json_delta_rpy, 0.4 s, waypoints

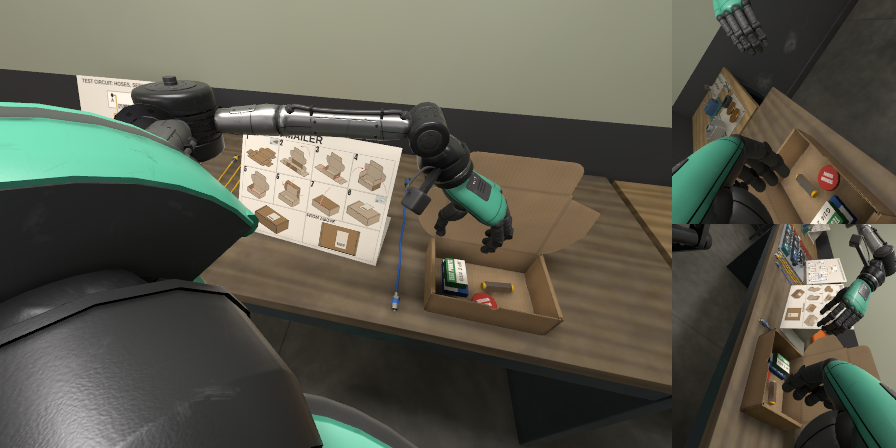R 497 -228 243, 29 17 -94, -30 95 8, 88, tips 15 -4 124, 21 98 126, 4 98 125, -12 99 122, -28 99 105. L 451 139 234, 19 7 -98, -34 94 0, 61, tips 15 -8 124, 21 -85 125, 4 -85 125, -12 -85 122, -27 -88 109. Base. Head 46 46. Camera 59 56 614, 48 50 -72, 72 -70 -1

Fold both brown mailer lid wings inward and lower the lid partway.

{"right": {"position": {"x": 0.6, "y": 1.2, "z": -0.1}, "rotation": {"roll": 0.0, "pitch": 0.4, "yaw": -0.7}, "grip": 0.92, "thumb": {"thumb_x": 0.5, "thumb_y": -0.4, "thumb_z": 0.1}, "middle": {"middle_x": 0.0, "middle_y": 0.6, "middle_z": 0.2}, "ring": {"ring_x": 0.0, "ring_y": -0.1, "ring_z": 0.0}, "little": {"little_x": 0.0, "little_y": -0.5, "little_z": 1.0}}, "left": {"position": {"x": 0.7, "y": 1.7, "z": -1.1}, "rotation": {"roll": 0.0, "pitch": 0.1, "yaw": 0.0}, "grip": 0.65, "thumb": {"thumb_x": 0.0, "thumb_y": 0.2, "thumb_z": 0.1}, "index": {"index_x": 0.0, "index_y": -0.2, "index_z": 0.0}, "middle": {"middle_x": 0.1, "middle_y": 0.3, "middle_z": -0.1}, "ring": {"ring_x": 0.0, "ring_y": -0.2, "ring_z": 0.0}, "little": {"little_x": 0.1, "little_y": -0.1, "little_z": 0.0}}, "base": {"forward": 54.0, "left": -78.6, "turn_left": 13.5}}
